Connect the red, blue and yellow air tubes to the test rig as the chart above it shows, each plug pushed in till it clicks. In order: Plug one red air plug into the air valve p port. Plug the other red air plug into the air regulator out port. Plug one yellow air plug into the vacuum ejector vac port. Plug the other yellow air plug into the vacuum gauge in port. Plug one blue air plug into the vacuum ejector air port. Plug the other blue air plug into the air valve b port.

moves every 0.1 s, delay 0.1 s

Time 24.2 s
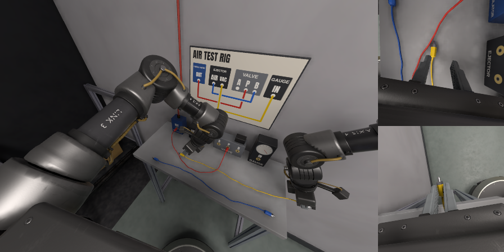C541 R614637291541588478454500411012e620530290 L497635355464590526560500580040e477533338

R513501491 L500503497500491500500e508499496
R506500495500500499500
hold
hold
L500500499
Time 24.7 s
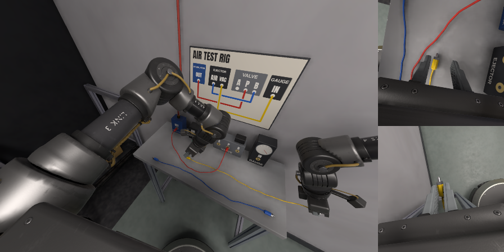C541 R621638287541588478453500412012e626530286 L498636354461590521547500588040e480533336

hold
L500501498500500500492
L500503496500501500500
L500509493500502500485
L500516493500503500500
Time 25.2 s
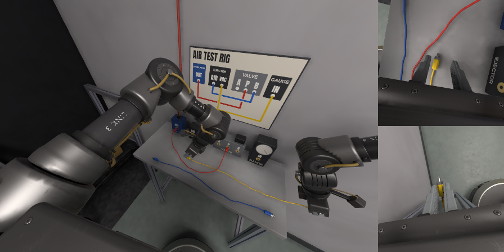C541 R621638287542588478453500412012e626530286 L498637353461590521548500588035e480533336

L500518495
L500516498500502499500
L500510499
hold
hold
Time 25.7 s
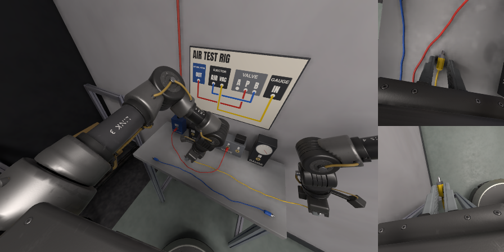C541 R620638287542588478453500412012e626530286 L498644351462590522551500586025e481539337

R500500500
L500501500500500500475
hold
hold
hold
hold
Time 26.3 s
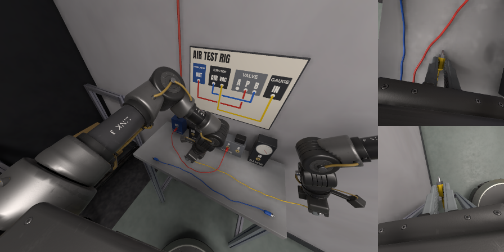C541 R621638287542588478453500412012e626530286 L498644351462590522551500586012e481539337

hold
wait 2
R497498505500499500500 L500498501500501500500
R492497510500497500500 L501495502500504500500
R483495519500490501500 L503489504500510500500
R475494525500481501500e474493518 L504484505500518500500
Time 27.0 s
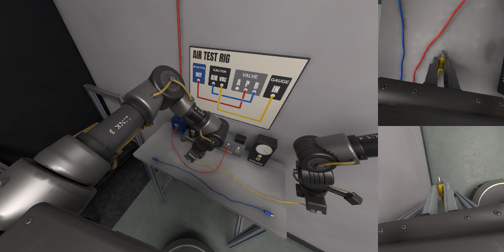C541 R619637290542588479455500411012e624529287 L498643351463590524554500584011e481538337

R469494531500472501500e468492521 L507481508500527500500
R466495533500465501500e467493521 L510483511500534500500e488482501
R464496535500461501500e469494518 L513486514500538500500e484487504
R464497535500460501500e473495514 L515490516500539500500e478494509
R464497536500460502500e479496511 L517494517500540500500e471501511
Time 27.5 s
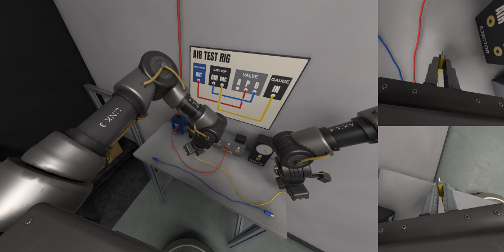C541 R603634305545589502507499400012e610526296 L503635356479590539588500547011e477529337

R464497536500460502500 L517496518501539499500e465508515
R464498537500459502500e498504503 L516498518501539499500e463508514
R467499537500460501500e509511499 L515499518501539500500
R474500538500462502500e522518494 L515500518500537500500e462508510
R482501536500466502500e528520490 L513501517500534500500e461513510
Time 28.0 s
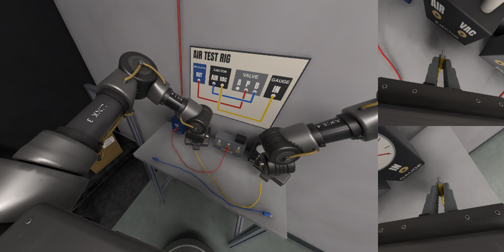C541 R586634323533590529568499427012e605527299 L511634365507590544599501483011e462531343

R491501529500474501500e526515489 L509502514500525499500
R496502519501483501500 L505502509500517499500
R499501510 L502501504
L501500500500503500500
R500500500500499500500
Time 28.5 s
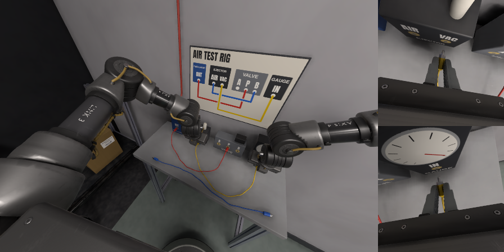C541 R582634334520590538588500452012e614533295 L514634370521590539588500453011e450535346

R500500499 L500500500
hold
hold
hold
R502500503499500501500 L502499503
R504500507498500501500 L504498506
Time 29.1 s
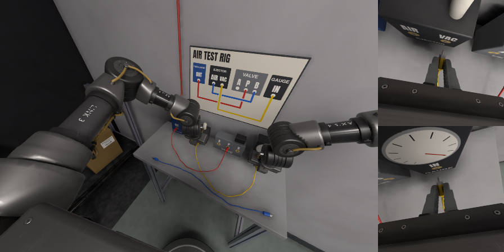C541 R582634334520590538588500453012e615533295 L514634370521590539588500453011e450535346

R505500509 L505499508499501500500
R504500508 L504500507
R503500507 L503500507500500500500
R503500507 L503499506
R504500507 L504499507
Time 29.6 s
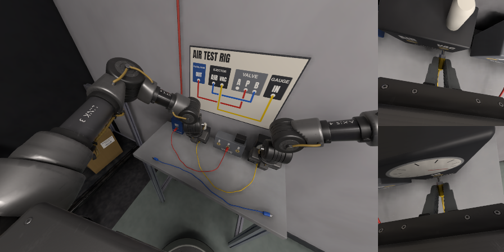C541 R584634337519591536588500453012e616534294 L516634373521590538588500452011e451535345

R505500510 L505499509
R506500511 L507499511
R507500513 L507499512
L507499512
L506499510
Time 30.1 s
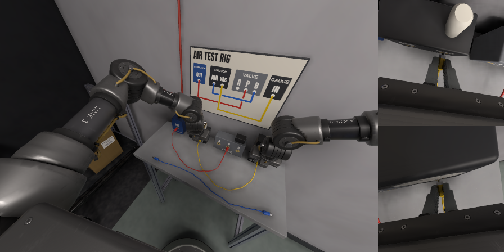C541 R586634340518592535588500453012e618534295 L517634376520591537588500452011e454536347

R502500503 L502499502
R500500499 L499499498
R499500498 L499499497
hold
hold
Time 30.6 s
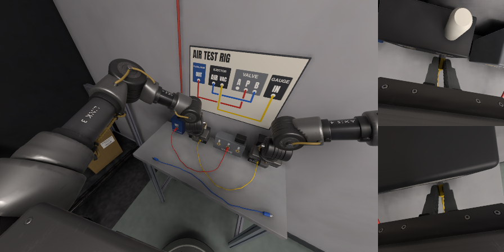C541 R585634339519591536588500453012e617534293 L517634375521590539588500452011e452536345

hold
hold
R500500499500500500518 L499499498500500500518
R500500500 L500499499
R500499500 L500498498
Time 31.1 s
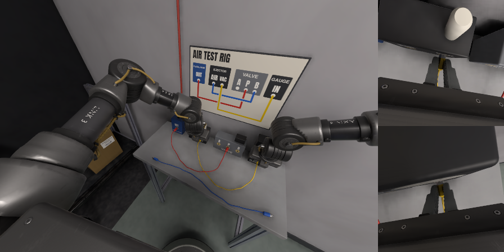C541 R585634339519591536588500453012e617534294 L517634376521590539588500453011e452536345

R499497499500500500522 L499496499500500500511
R499494498 L498493497
R497491495 L495490494
R495486487500504500500 L487485487500496500500
R493483479500509500500e490481502 L477483482500491500500
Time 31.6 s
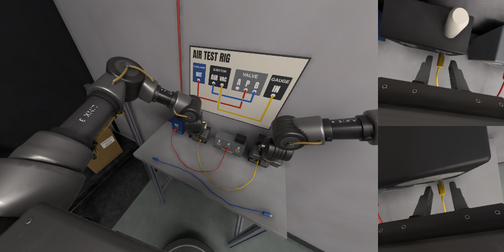C541 R585632338519591536588500453035e617533294 L516632374521590539588500453034e451534345

R492486470500518500500e480482508 L466487479499483500500
R493493464499526500500e472488513 L457495479499475500500
R494499461499532500500e467492516 L452501481499468500500e499491497
R496503461499535500500e460489516 L452504483500464500500
R497505460500537499500e462491515 L452506483499463501500
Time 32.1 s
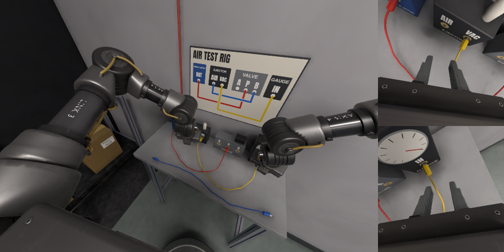C541 R582628324529591528569501427035e608526298 L500627365509590543598499482034e446528345

R497506459500538499500e469498513 L452507482499463501500
R496509459499538500500e474500510 L451509482499463501500
R496510460499537500500e478499508 L452510482500463501500
R496512462499537500500e486505506 L453513482499463501500e499503501
R496513461499538500500e496512505 L453513482499463501500e497501500
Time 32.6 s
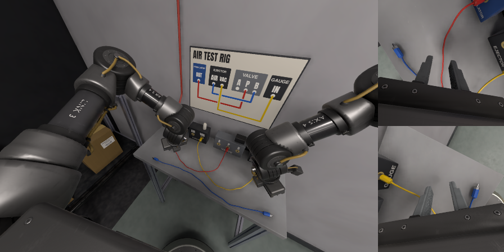C541 R580631305541591506514501401035e593524303 L477631357483590539591499542034e446529345

R496513464499536500500 L456513484499465501500e492503501
R497512468499532500500 L461512485500469500500e487507502
R497509476500523500500 L471510489500477500500e487508502
R498506484500515500500 L481506493499485500500
R499503492500507500500 L491503496499492500500
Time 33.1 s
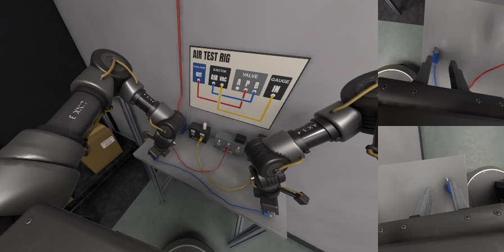C541 R579636290538591484462500407035e594529304 L458636350466591525558499581034e442530345

R500501497499503500500
hold
hold
R500500500
R499501500500498500491 L500500500500500500492
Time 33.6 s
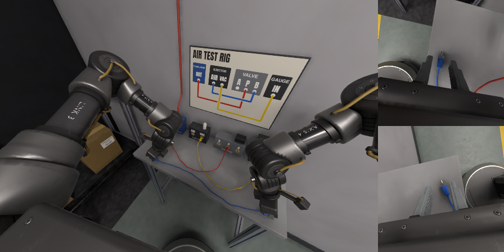C541 R578637287537591480454500411035e595530304 L455637348464591521550500587034e440531346

R499502499500496500500 L500502500
R497505499500491500500 L500505500500499500491
R496508498500487500500 L500509500500498500500
R495511498500485500500 L500512500500497500500
R497513499501488500500 L500513500500497501500
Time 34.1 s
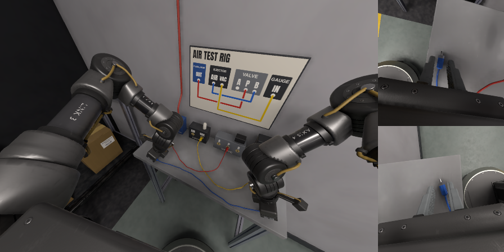C541 R577639286539591485466500406026e592532306 L455640348463591520548500588025e440533346

R499512499501492501500 L500511500500497501500
R500509499 L501507500500498500500
R500504500500499500500 L500504500
hold
R499500500
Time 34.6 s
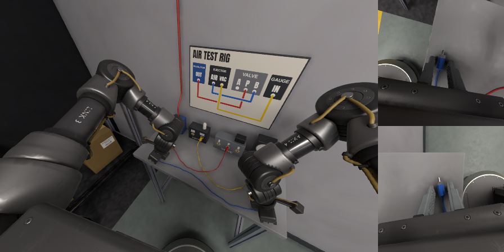C541 R576644286540591490475500403026e589538308 L455644348462591519545500589024e441537347

hold
R500500500500500500475 L500500500500499500475
hold
hold
hold
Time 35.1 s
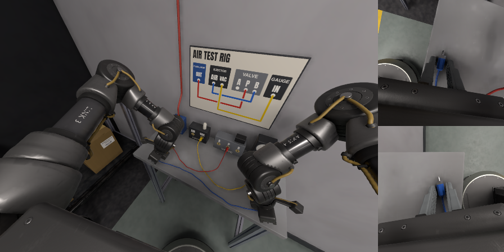C541 R576644286540591490475500403014e588538308 L455644348462591519544500590015e441537347

hold
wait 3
R500494502 L502495501500502500500
R499487506500497500500 L504488503500504500500
R496475513500491500500 L509476506500511500500
R493467520500484500500 L515468508500519500500
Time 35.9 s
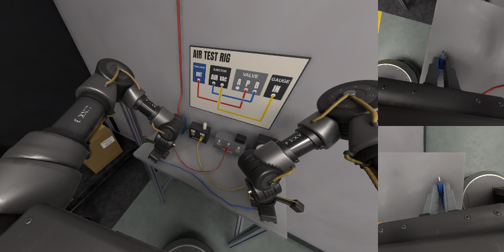C541 R576642287540591490476500403012e589535307 L455642349463591519546500589011e441535346

R489467533500476500500e486463494 L526467514501529500500
R485474543500471500500 L534473519501535500500
R481484552500467500500 L542483523500539500500e509483495
R480491555501466500500 L545490525500541500500
R480496556501465500500 L547496525500542500500
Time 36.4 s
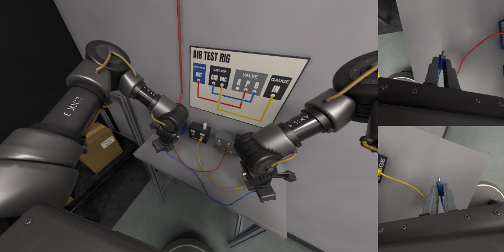C541 R571629304541591506516500401012e583522305 L468629356476591535582500557011e444524344

R480499555501465500500 L547499525501542500500e487513505
R481502555501466500500 L545502525501541499500
R483505554501466500500e503505501 L543505526500540499500
R488510552501468500500e513512501 L538511527500538499500
R494515546501471500500e522524502 L533515526500535499500
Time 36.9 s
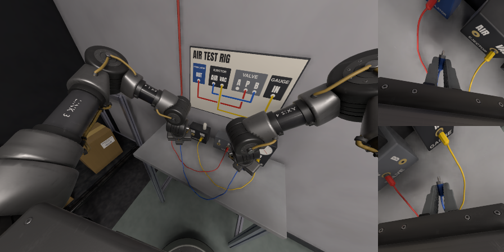C541 R561629331531591527567499426012e581522306 L491629369503591542600501491011e441529345

R500516533501478500500e525525501 L522515520500527499500
R502512521501485500500e517517500 L514511514500518499500
R501506509e508508500 L505506506500509499500
R500502502e503502500
L499500499
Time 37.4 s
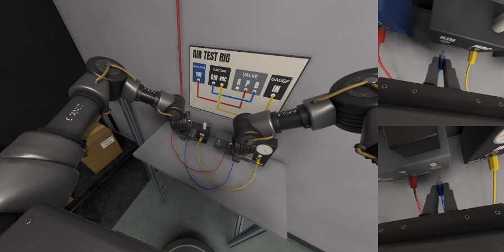C541 R560634345520591537588500452012e588530306 L501634377520591537588500453011e437535346

hold
hold
R500500500500499501500
R500500500 L500500500
R502500504500499500500 L501499503
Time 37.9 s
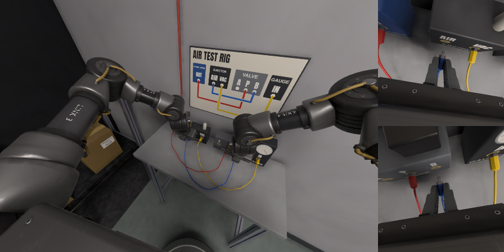C541 R560635345520591537588500452012e589530306 L501635377520591537588500452011e437535346

R504500507500499500500 L503498507499500501500
R505500509500499500500 L505498509
R505500508 L505499508
R504500507 L504500506
R503500506 L503500506
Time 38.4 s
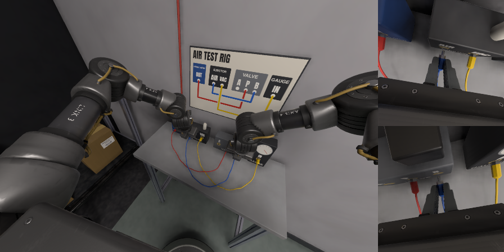C541 R561635348519591537589500454012e591531306 L502634380520591536588500452011e439535346

R503500507 L504500507
R505500509e506505499 L505499510
R506500511e508508499 L506499512
R507500513e508509499 L507499513e502505501
R507500513 L507499512502500499500
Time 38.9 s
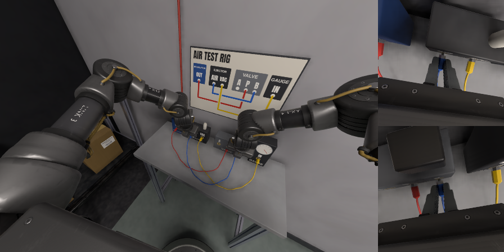C541 R563634351519591536589500454012e593533306 L504634383519592535588500452011e441536347

R505501510 L505499510
R502500503 L501499503
R499500499 L499499499e490502500
R499500498 L499499498e492505501
Le495502500
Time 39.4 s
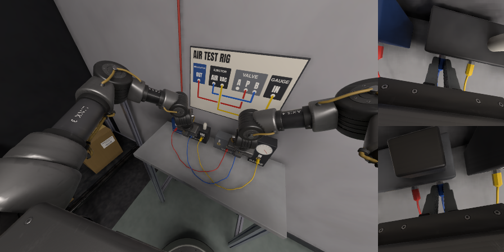C541 R563634351519591537589500454012e594534306 L504634383519591536588500452011e440538347

hold
hold
hold
R500500499500500500518 L500499499500500500518
R500500500
